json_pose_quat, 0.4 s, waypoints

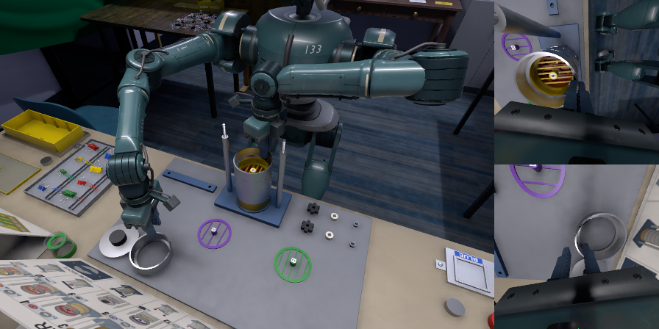R 604 -176 72, 0 0 -100, 95 31 0, 23. L 344 19 177, 0 0 -100, -95 30 0, 3. Base. Camera 859 208 672, -64 -30 -70, -41 91 -2
{"right": {"position": [0.604, -0.176, 0.072], "rotation": [0.000, 0.589, 0.808, 0.000], "gripper": 0.023}, "left": {"position": [0.344, 0.019, 0.177], "rotation": [0.001, 0.590, -0.807, -0.001], "gripper": 0.003}, "base": [0.000, 0.000, 0.000]}

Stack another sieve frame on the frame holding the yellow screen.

{"right": {"position": [0.604, -0.175, 0.072], "rotation": [-0.001, 0.590, 0.808, -0.001]}, "left": {"position": [0.344, 0.019, 0.175], "rotation": [-0.001, 0.588, -0.809, 0.002], "gripper": 0.017}}
